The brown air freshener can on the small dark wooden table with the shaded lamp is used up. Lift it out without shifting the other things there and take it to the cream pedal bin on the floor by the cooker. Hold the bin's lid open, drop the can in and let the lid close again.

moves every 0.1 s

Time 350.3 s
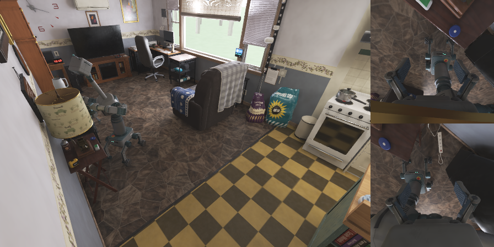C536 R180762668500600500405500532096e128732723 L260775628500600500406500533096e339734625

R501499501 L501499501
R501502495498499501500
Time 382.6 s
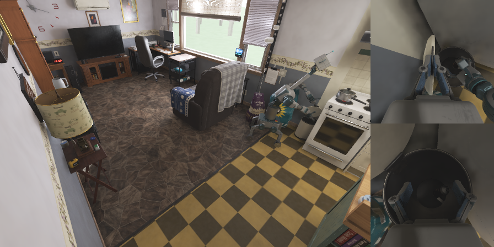C536 R999904829570570515521500402090e939826778 L999846842570570488454531417004e978778922

R493495498
R484490496
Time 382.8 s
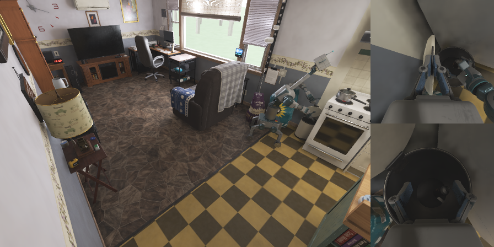C536 R999903829570570515521500402090e939826777 L999846842570570487454531417004e978778921

R473484493
R463480492
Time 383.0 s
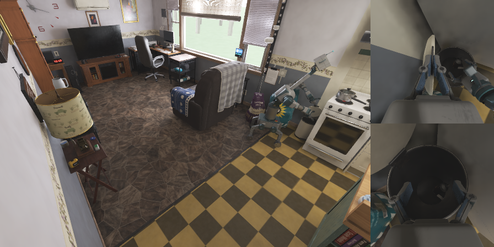C536 R999899828570570515521500402090e941823768 L999846842570570487454531417004e978778922

R457476491
R454474490
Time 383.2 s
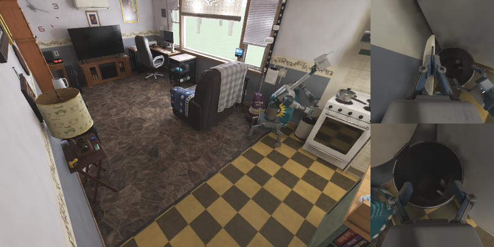C536 R999894826570570515521500402090e941820758 L999846842570570487454531417004e978778922

R454474487
R455475483500499500500
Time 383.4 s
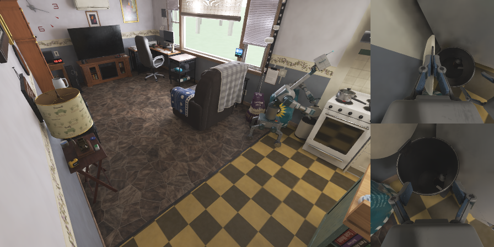C536 R999889823570570515521500402090e941817749 L999846842570570487454531417004e978778922

R459477475500498500500
R463480467500497500500
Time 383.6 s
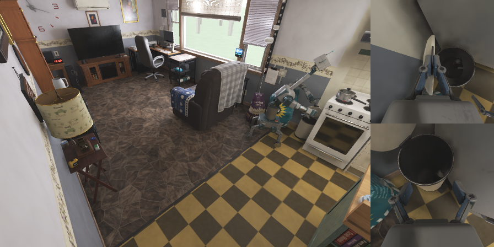C536 R997884817570569517523500403090e940814740 L999846842570570487454531417004e978779922

R466482461500496500500 L497501496502500499500
R467484459499495500500 L494503489505500498500
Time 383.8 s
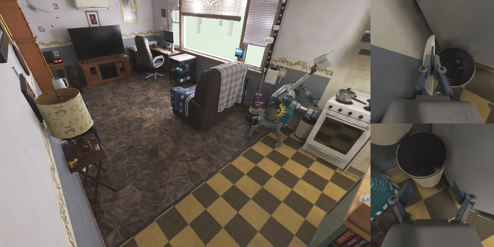C536 R990881808570569519526500403090e936811729 L999847841571570489454533417004e979778921

R468485460500495501500 L489508481509500496500
R468484459500495501500 L485512474512500494500
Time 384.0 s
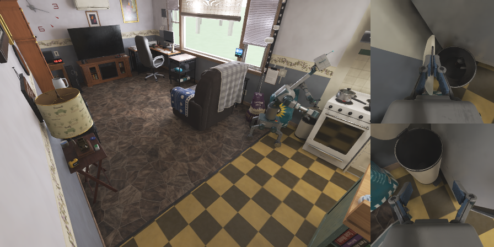C536 R983877800569569522530500405090e931808719 L999849837574567493456541420004e982778915

R468484457500496500500 L482517469515500492500
R469484456500496500500 L481521467516500491500
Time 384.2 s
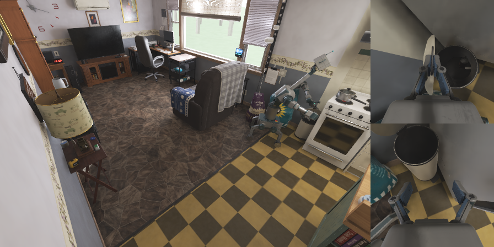C536 R976874791568570524532500405090e922808708 L999853830578563501459552425004e988779903

R468486456500496500500 L482524468516500491500
R469484458499495500500 L483526470516500491500
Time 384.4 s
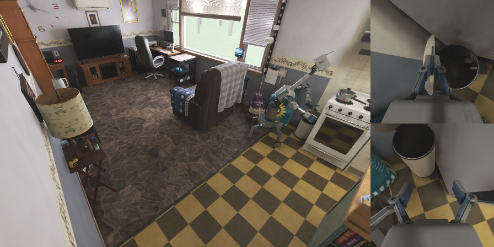C536 R970871781567569526536500407090e910809698 L999858823582557508463563432004e992783889

R468484459500495500500 L483529472516500491500
R469484458500495500500 L484532473516500491500
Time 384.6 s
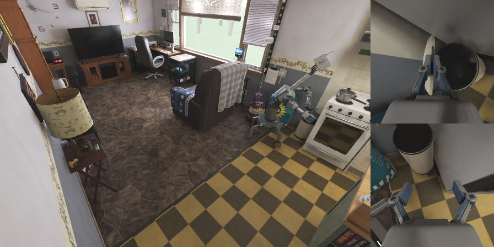C536 R963868772566569528539500408090e898805690 L999865817585550515467574441004e993788875

R469485460500496500500 L485533476516500491500
R471485462500496500500 L487535479516500491500
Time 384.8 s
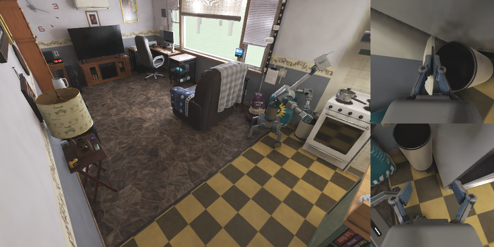C536 R957865764566569530542500409090e885800685 L999872812589542520473582450004e992796861

R476487468500497500500 L488536481515500492500
R482490476500497500500 L489538484515500492500
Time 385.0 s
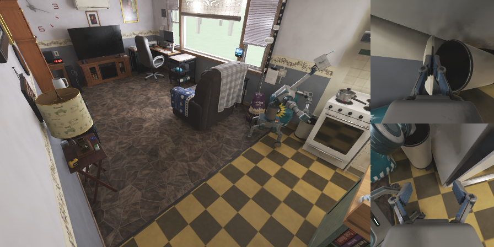C536 R953863758565569531543500410090e873796682 L999878808590535524477588458004e989804850

R489493486 L490539486515500492500
R495496494 L492541489516500491500
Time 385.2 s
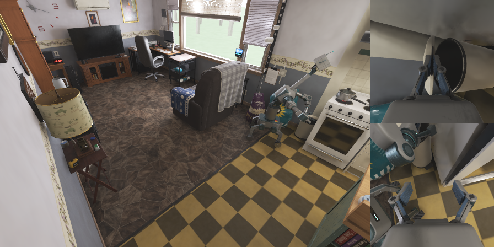C536 R950861754565569533545500411090e866793681 L999889804593524528484595471004e983813841

L493540492515500492500
L495538495514500492500
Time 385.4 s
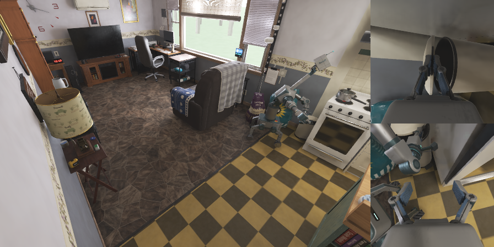C536 R950861754565569533545500411090e866793681 L999896802594517530489597480004e976823834

L496531497511500493500
L497523499508500495500
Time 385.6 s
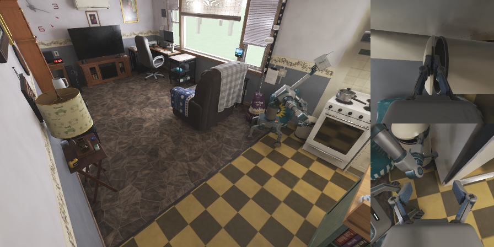C536 R950861754565569533545500411090e866793681 L999904801595507531496600491004e967832830

L498516500506499497500
L499511501504499498500
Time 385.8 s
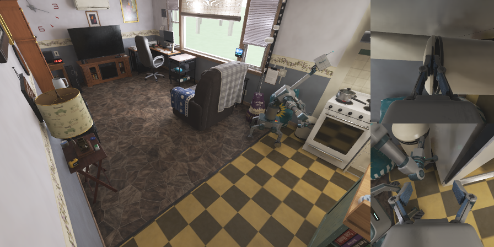C536 R950861754565569533545500411090e866793681 L999908801595503531498600496004e962838828

L499506501502499499500
L499504502501500499500
